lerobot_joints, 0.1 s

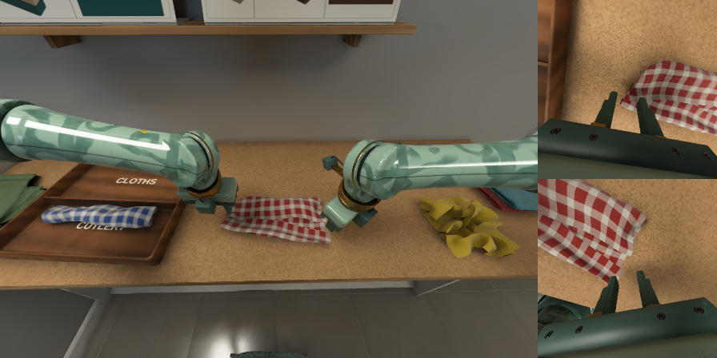R joints 107 45 -99 131 110 -102 81, 424 -164 882, 16 -2 -99, 60 -79 12, 31. L joints 117 35 -111 123 105 -86 111, 462 125 884, 23 0 -97, -6 -100 -1, 34. Torso joints 232. Base. Head 0 46. Camera 194 0 1267, 70 0 -72, 0 -100 0
{"right_j1.pos": 106.7, "right_j2.pos": 45.1, "right_j3.pos": -99.0, "right_j4.pos": 131.0, "right_j5.pos": 109.9, "right_j6.pos": -101.5, "right_j7.pos": 80.8, "right_grip.pos": 28, "left_j1.pos": 117.2, "left_j2.pos": 35.2, "left_j3.pos": -110.5, "left_j4.pos": 123.3, "left_j5.pos": 104.9, "left_j6.pos": -86.5, "left_j7.pos": 111.0, "left_grip.pos": 31, "t1.pos": 231.7, "forward.pos": 0.0, "left.pos": 0.0, "turn_left.pos": 0.0, "pan.pos": 0.0, "tilt.pos": 45.8}

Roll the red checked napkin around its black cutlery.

{"right_j1.pos": 108.1, "right_j2.pos": 44.7, "right_j3.pos": -99.8, "right_j4.pos": 130.1, "right_j5.pos": 112.2, "right_j6.pos": -100.6, "right_j7.pos": 88.7, "right_grip.pos": 28, "left_j1.pos": 117.5, "left_j2.pos": 34.8, "left_j3.pos": -110.3, "left_j4.pos": 122.2, "left_j5.pos": 107.4, "left_j6.pos": -86.9, "left_j7.pos": 109.0, "left_grip.pos": 31, "t1.pos": 231.7, "forward.pos": 0.1, "left.pos": -0.1, "turn_left.pos": 0.0, "pan.pos": 0.1, "tilt.pos": 45.7}
